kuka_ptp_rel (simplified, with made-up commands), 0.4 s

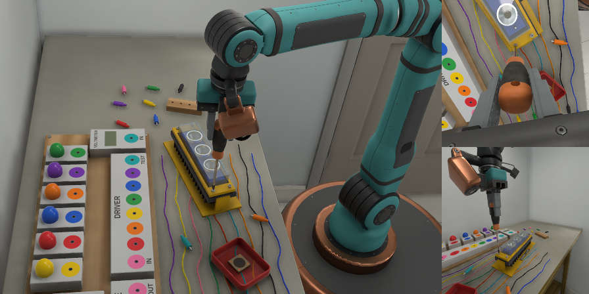R joints -22 -4 92 0 91 -65, 579 204 229, 0 0 -100, -100 6 0, 32. Camera 772 1084 971, -17 -74 -65, -99 13 10

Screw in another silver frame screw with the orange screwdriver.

PTP_REL {A1 -0.10, A2 -0.11, A3 0.73, A4 -0.01, A5 -0.76, A6 -26.20}
GRIP(22.7)
